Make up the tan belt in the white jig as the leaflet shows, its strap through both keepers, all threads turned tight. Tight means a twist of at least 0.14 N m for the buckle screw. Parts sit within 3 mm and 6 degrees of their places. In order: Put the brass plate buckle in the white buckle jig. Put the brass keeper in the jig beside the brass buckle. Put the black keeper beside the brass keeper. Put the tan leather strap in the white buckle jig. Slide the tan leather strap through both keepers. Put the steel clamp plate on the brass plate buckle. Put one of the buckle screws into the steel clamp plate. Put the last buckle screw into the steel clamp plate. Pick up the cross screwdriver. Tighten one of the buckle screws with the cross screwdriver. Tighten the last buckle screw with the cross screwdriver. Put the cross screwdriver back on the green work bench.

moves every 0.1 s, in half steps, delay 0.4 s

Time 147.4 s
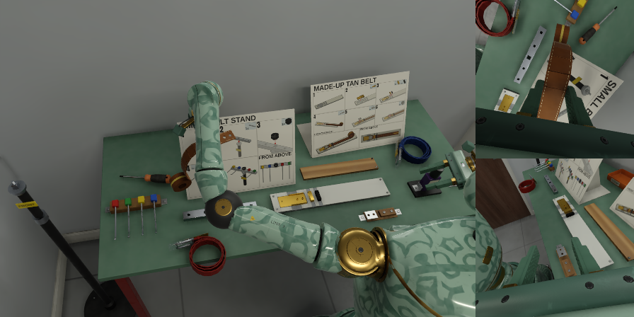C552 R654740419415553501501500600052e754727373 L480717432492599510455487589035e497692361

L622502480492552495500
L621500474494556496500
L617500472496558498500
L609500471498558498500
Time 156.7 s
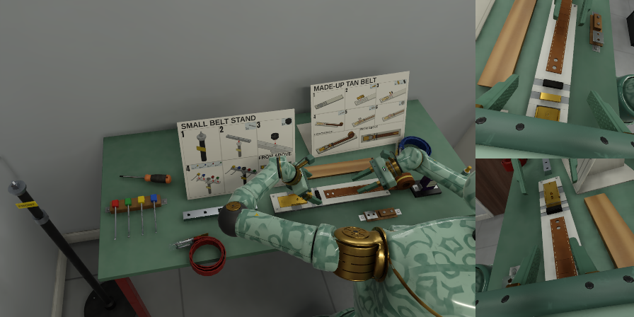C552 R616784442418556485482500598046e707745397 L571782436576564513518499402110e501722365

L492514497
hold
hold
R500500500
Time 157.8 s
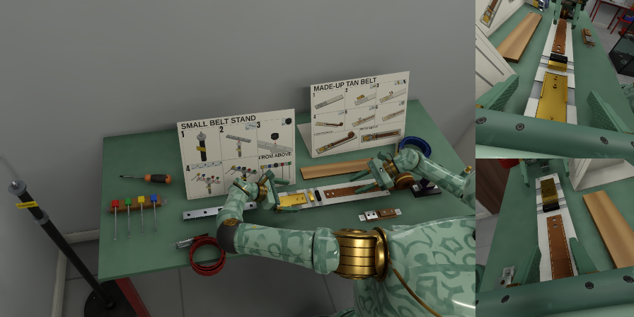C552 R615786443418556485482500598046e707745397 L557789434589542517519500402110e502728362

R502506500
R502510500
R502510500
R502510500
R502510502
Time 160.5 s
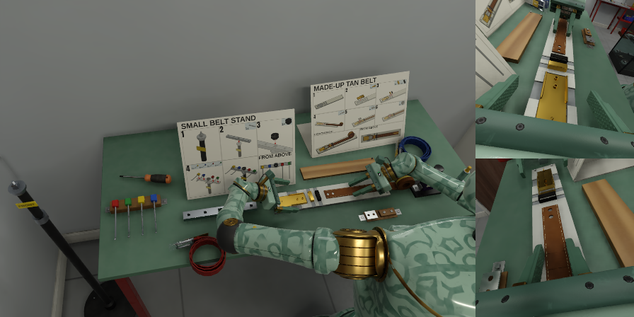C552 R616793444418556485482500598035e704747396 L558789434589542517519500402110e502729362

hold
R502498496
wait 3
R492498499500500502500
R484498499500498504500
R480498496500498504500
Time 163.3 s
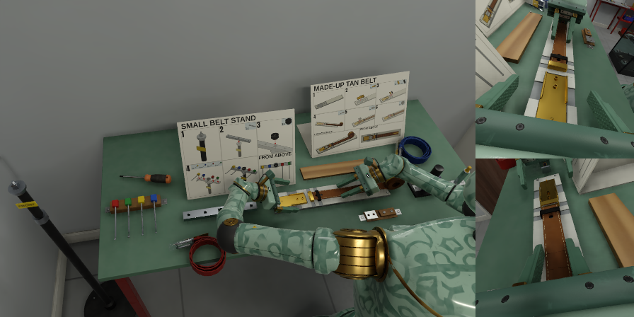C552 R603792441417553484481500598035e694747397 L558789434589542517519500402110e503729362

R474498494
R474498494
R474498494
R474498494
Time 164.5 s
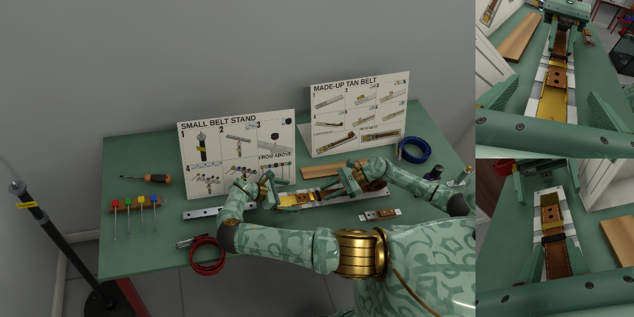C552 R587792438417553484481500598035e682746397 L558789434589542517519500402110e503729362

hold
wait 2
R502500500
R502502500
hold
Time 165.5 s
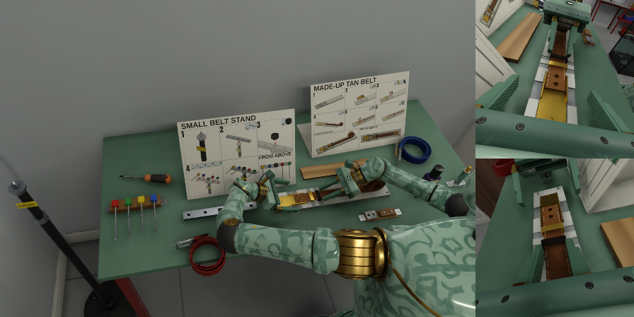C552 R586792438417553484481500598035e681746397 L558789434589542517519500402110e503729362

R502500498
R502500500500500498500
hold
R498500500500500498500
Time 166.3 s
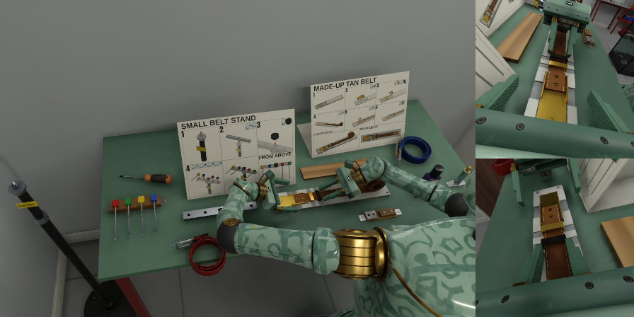C552 R586793438418554484481500598035e681746397 L558789434589542517519500402110e503729362

R502498500500500498500
hold
hold
hold
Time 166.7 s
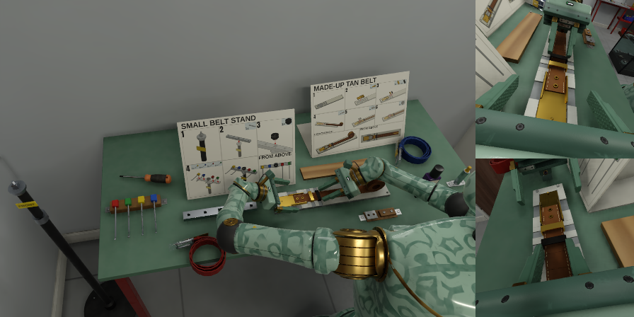C552 R586793438418556484481500598035e680745397 L558789434589542517519500402110e503729362

R500500498500500500512 L492486497500500502500
L480472496499500508485
L452454494496502518500
R500498500 L427444490496504528478
L403438488495504536500
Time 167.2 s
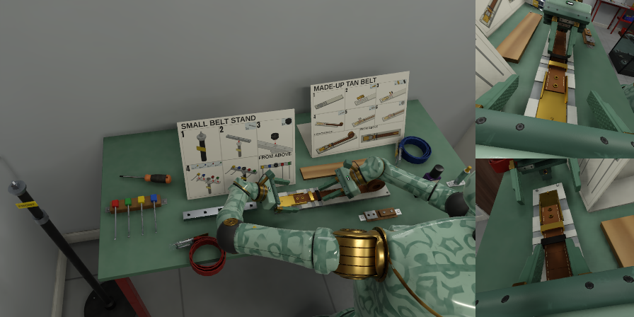C552 R586793438419556484481500598035e681745397 L557789434589542517519500402110e502728362

R500496498 L389438487493504540481
R504484498 L383440486492504542500
R514470497500502498503 L381442486492504544497
R543450496501506494500 L379442486494506546500
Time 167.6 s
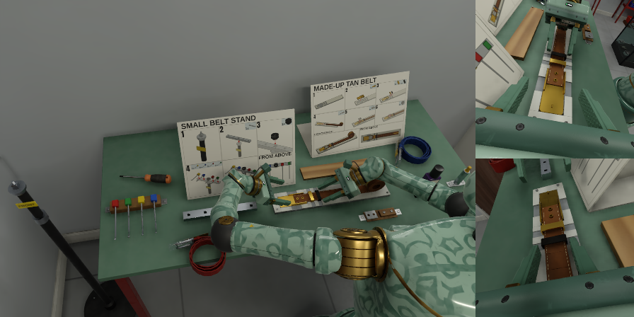C552 R586793438419556484481500598047e680745397 L548780433583553516518501402074e498719359

R575440490501510492506 L377442485494506546500
R602442485501514490500e625488499 L377444485494504546500
R616450482501516488509e627484489 L377444485494504546500
R624458482501518486500e624476480 L381446486494504544500
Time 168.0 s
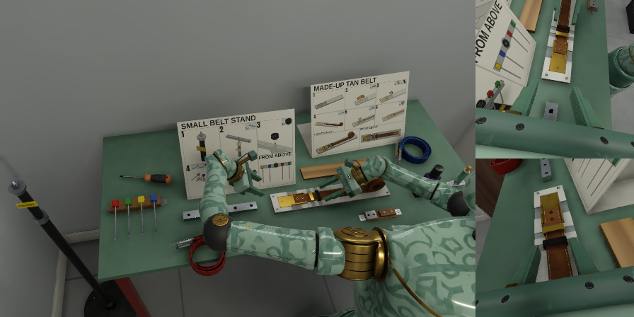C552 R587790438419557484481500598047e684745398 L523767430564576510515501401052e495707354

R626466483499518484500 L393452489495504538500
R628470481499518484500 L422466491495504530500
R630474481497518484500 L450480496496502520500
R622480482497518486500 L478490498
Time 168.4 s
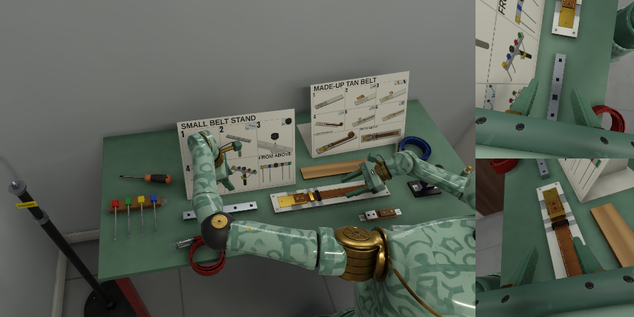C552 R607778435422563494492500600056e709742398 L497755426536593506512502401052e494703353

R610484485497516488500 L494496499
R581488487497510490500 L498500498500500502500
R553492492499506494500
R524498498 L500500500
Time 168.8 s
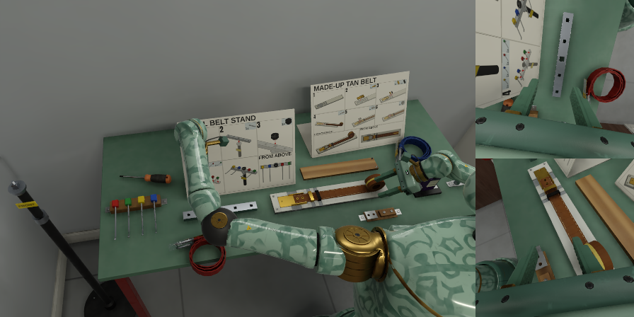C552 R635771431430571505506500600056e734734391 L479747424515599502510501401052e495702355

R508500499
hold
hold
hold
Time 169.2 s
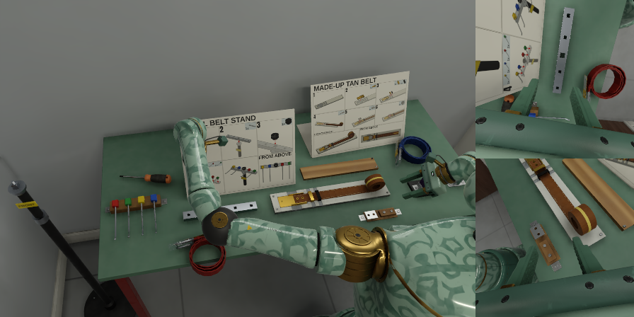C552 R653768429436576510516500599056e747728382 L478747424514599502510501401052e495702355

B500503499
B499509497
B498517494
B498523492
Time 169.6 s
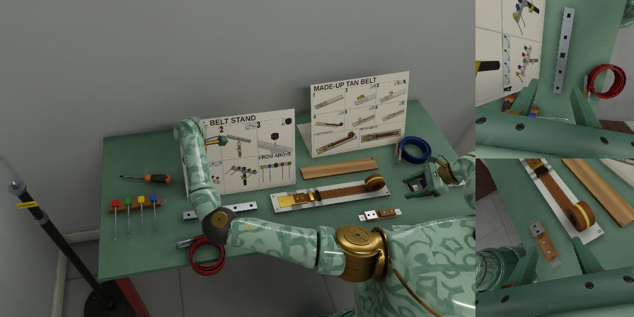C552 R653768429436576510515500599056e747728382 L479747424514599502510501401052e495702355

B498529490
B497534488
B497539486
B497543485
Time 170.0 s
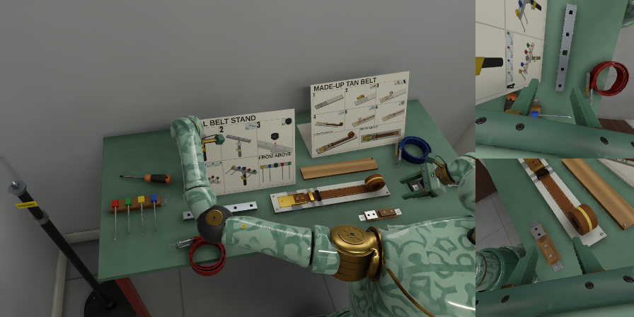C552 R649768428436576511517500599056e742728379 L474747426514599502508501400052e489702357

B496546484
B496549483
B496550482
B496551482
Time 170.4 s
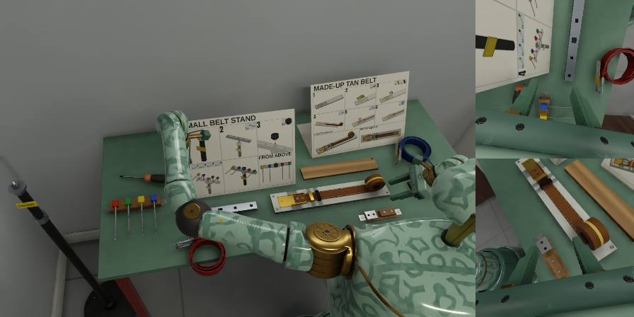C552 R638768427437576513520500598056e732728376 L463747431514599501505501400052e478702361

B497550483
B497548483
B496545484
B496541485
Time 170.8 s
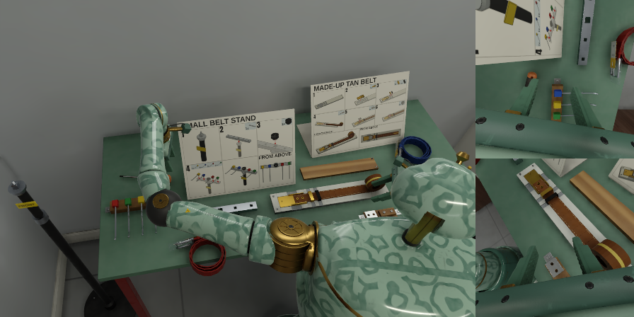C552 R622768425437576516525500597056e713728370 L448747439514599501500501400052e459702367

B497537487
B498532489
B498527491
B498520493
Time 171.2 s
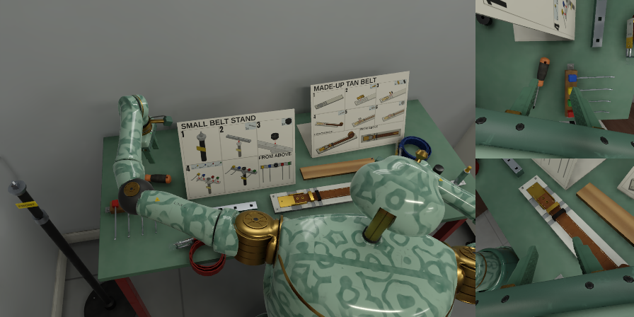C552 R607768425438576519530500595056e695728365 L433747447514599500495501400052e441702375

B499513495
B499507498
hold
hold
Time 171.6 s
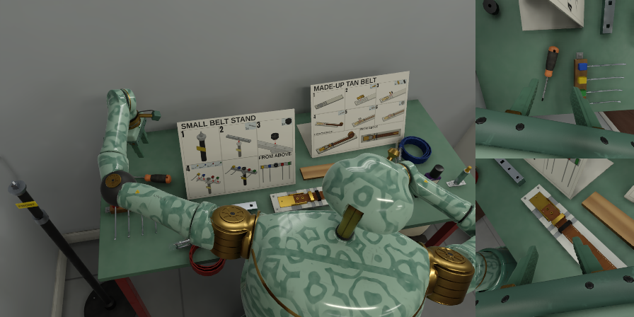C552 R597768425439576521533500594056e682728362 L424747453514599499492501400052e429702381

R508502499498508496500
R520508498497516490500
R536516497492528481500
R551524494486540477500
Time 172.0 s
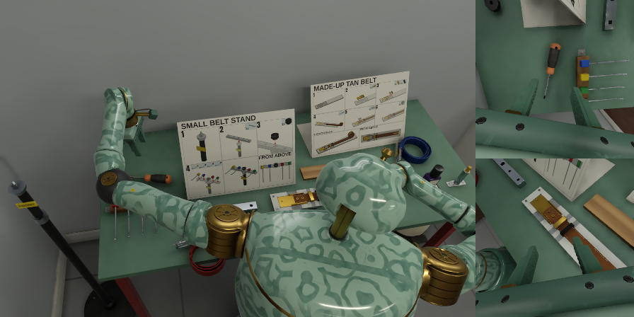C552 R595768425439576522534500594056e679728361 L423747453514599499491501400052e426702383

R559528493482548472500
R561528491480552472500
R563530489476552474500
R563532485474552476500
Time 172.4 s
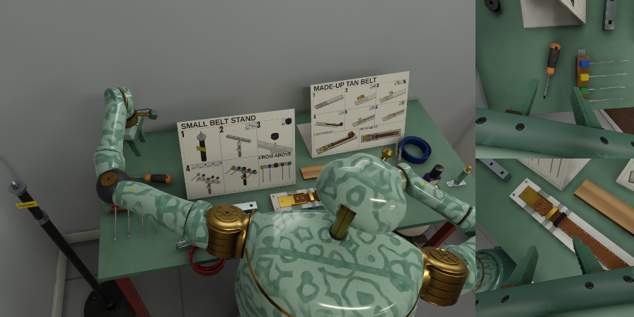C552 R601771424451583527548500588056e680727360 L423747453514599499491501400052e426702383

R561532485472552478500
R559534485470552479500
R556540485467550483500
R552540484469546487500
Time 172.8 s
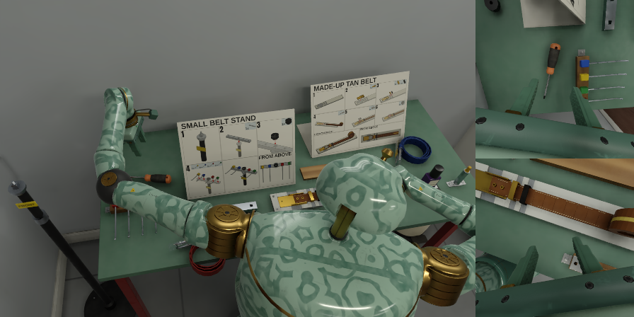C552 R616778422481595525580500559056e680724361 L423747453514599499491501400052e426702383

R535536487479532492500
R519528492488516497500
R506516497
R502504498
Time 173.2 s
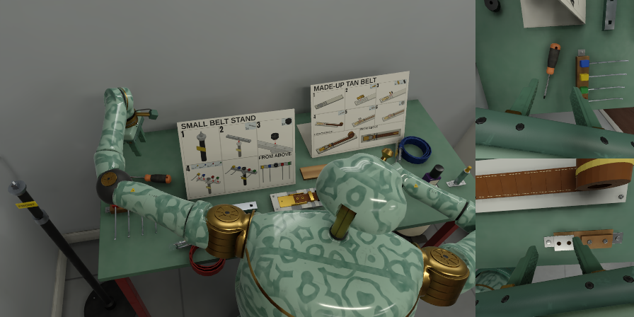C552 R627785419498600508595500530056e679724364 L423747453514599499491501400052e426702383

R500500500500500498500
hold
R500498500
R500498498
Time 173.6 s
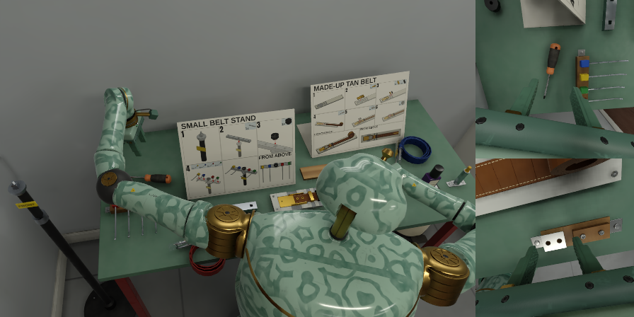C552 R630790418500600500598500519056e678725364 L423747453514599499491501400052e426702383

R500504498
R498508498
R496510500
R498510500
R498510498
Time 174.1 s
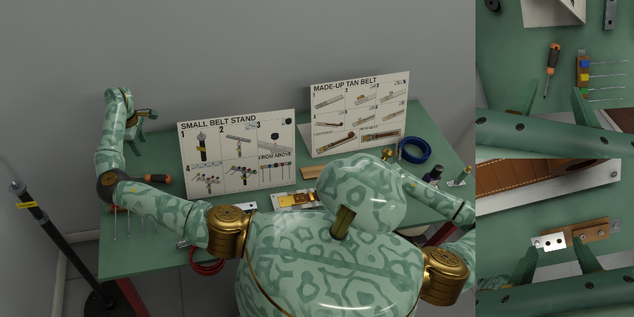C552 R630790418501600500598499519056e678725365 L423747453514599499491501400052e426702383

R500508498
R500508500
R500510500
R500510500
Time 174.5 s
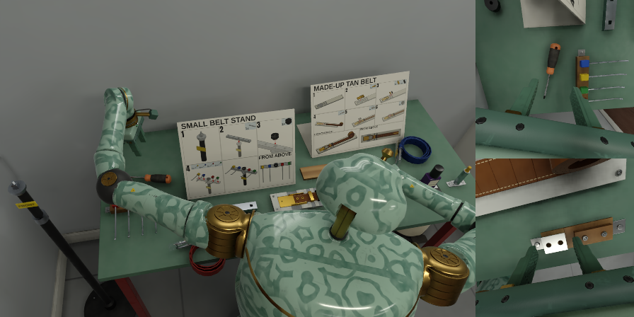C552 R630792418501600500598499519056e677726365 L423747453514599499491501400052e426702383

R500508500
R500500500
hold
hold
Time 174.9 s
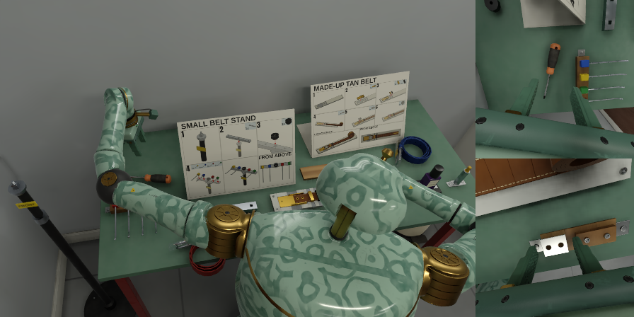C552 R630795418501600500598499519056e677728365 L423747453514599499491501400052e426702383

hold
hold
hold
hold
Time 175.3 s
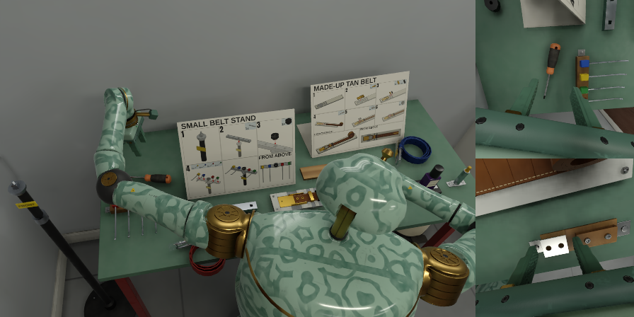C552 R630795418501600500598499519056e677728365 L423747453514599499491501400052e426702383

R500500500500500502488
hold
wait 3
R500500498
R500502498
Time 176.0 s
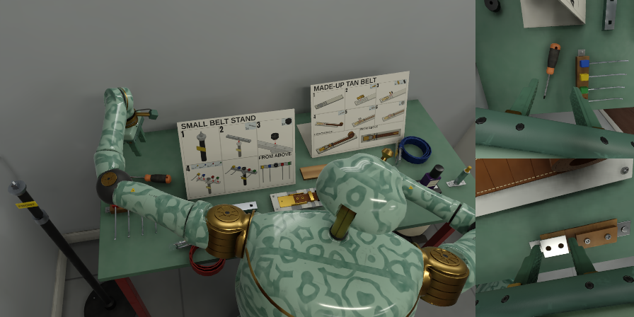C552 R630795418500600500598500519044e677728365 L423747453514599499491501400052e426702383

hold
R500500500500500500492
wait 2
R500500498
hold
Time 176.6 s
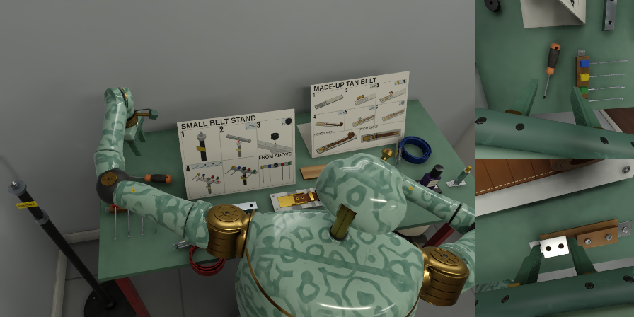C552 R630795418500600500598500519044e677728364 L423747453514599499491501400052e426702383

R500500498500500500496
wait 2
R500494500
R498486500
R494476501
R484468503
R455458510
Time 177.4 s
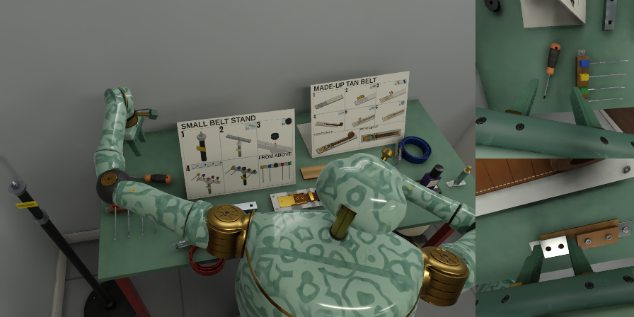C552 R630795418500600500598500519039e677728364 L423747453514599499491501400052e426702383

R422454519
R395460527
R381470530
R377482530
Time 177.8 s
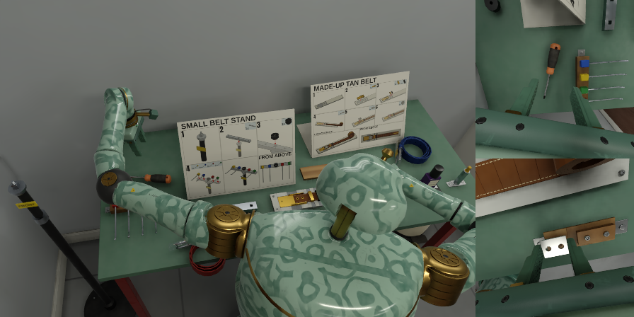C552 R627790418500600500598500519039e676726368 L423747453514599499491501400052e426702383

R375492530
R375502530e396496563
R377512530
R389526527
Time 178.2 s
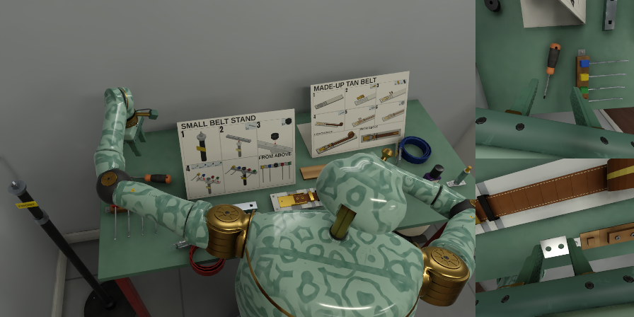C552 R608783423500600500598500519039e665725380 L423747453514599499491501400052e426702383

R404538522e407508526
R441538515
R471532508
R492520501
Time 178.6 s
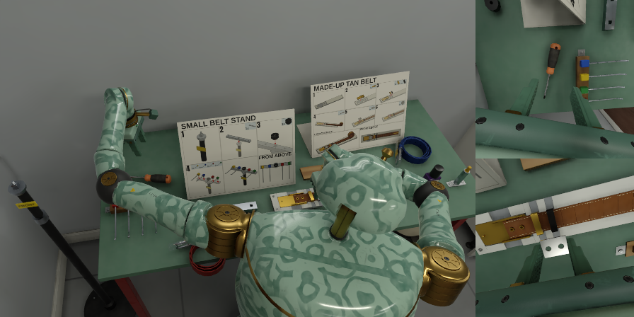C552 R581783430501600499598499519039e642725394 L423747453514599499491501400052e426701383

R500508500502500500500
hold
hold
R502504500
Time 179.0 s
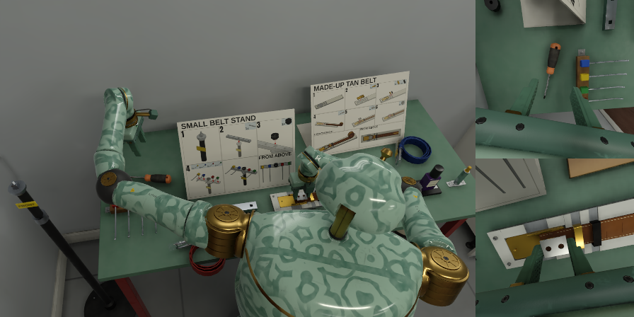C552 R566791434501600500598500519039e628727397 L423747453514599499491501400052e426702383

R502510500
R500510498
hold
R500502500
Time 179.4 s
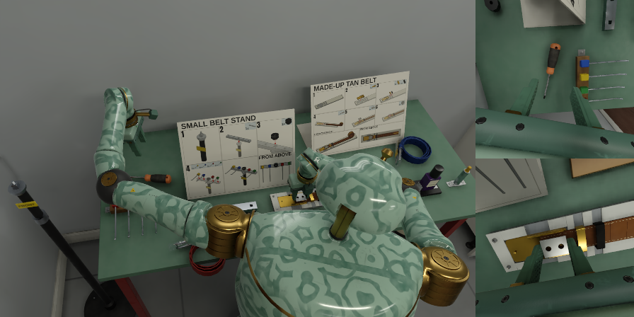C552 R566792434500600500598499519039e627728397 L423747453514599499491501400052e426702383

hold
hold
hold
hold
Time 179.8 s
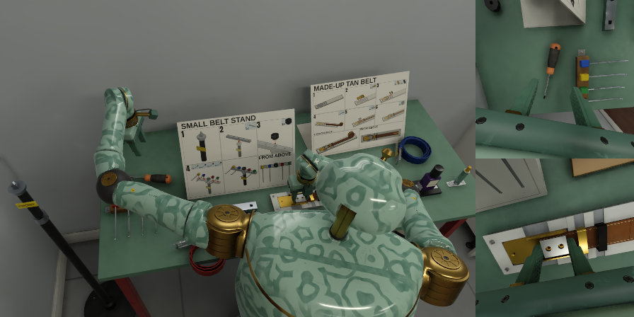C552 R566793434500600500598500519039e627729397 L423747453514599499491501400052e426702383

R502502498
R502502500
hold
R502504500
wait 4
R502504502
hold
hold
hold
R502504500
hold
hold
hold
R502504502
hold
hold
R502504500
hold
hold
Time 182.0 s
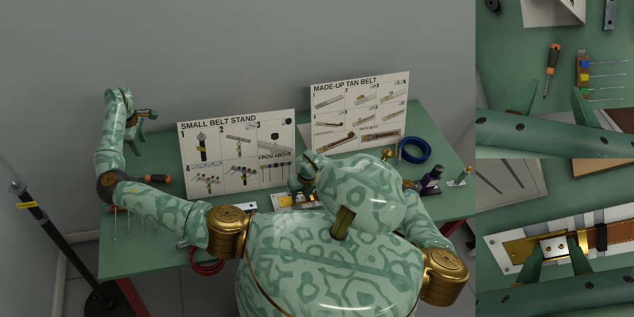C552 R566794434500600500598500519039e627729397 L423747453514599500491501400052e426702383

hold
R502502500
hold
hold
R504502498
hold
R502502500
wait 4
